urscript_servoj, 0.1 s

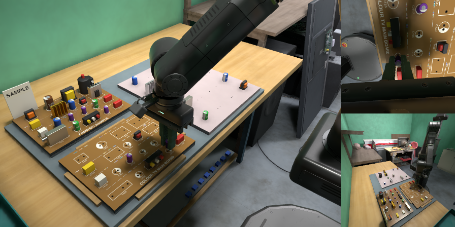R joints -46 43 94 0 43 -43, 432 293 822, 0 0 -100, 100 -1 0, 11. Torso joints 417. Camera 112 680 1291, 50 -62 -60, -77 -64 1
servoj([-0.8037, 0.7585, 1.6343, 0.0029, 0.7484, -0.7575])
rq_move(229)
set_torso([0.417])

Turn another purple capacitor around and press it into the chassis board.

servoj([-0.8038, 0.7621, 1.6368, 0.0035, 0.7414, -0.7556])
rq_move(255)
